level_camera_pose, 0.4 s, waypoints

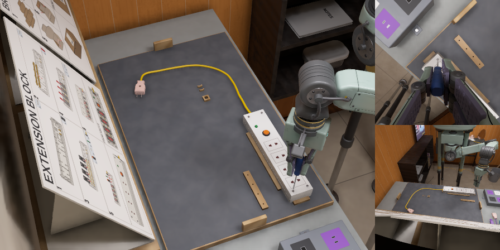R 226 971 701, -1 100 -5, -92 1 40, 13. Base. Camera 1124, -2 76 65, 100 2 0
R556743425499600495408501540013 B500500500

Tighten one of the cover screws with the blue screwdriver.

R557743425498600495411501546005
